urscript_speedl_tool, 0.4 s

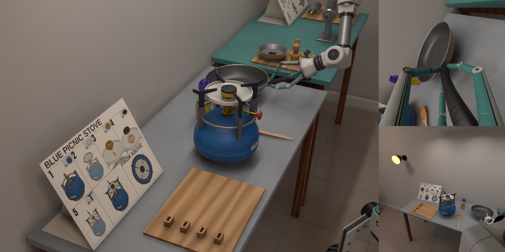R 368 993 1946, -81 52 28, 50 85 -17, 21, tips 0 -7 195, 18 11 199, -18 12 199. Base. Camera 1089, 1 53 85, 100 -1 0

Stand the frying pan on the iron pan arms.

speedl(in_tool([0.000, -0.021, -0.014, 0.00, 0.00, 0.00]), a=5)
rq_move(223)
set_thumb([0.000, 0.000, 0.000])
set_index([-0.002, 0.001, -0.002])
set_middle([0.000, 0.000, 0.000])
set_base([0.000, 0.000, 0.000])
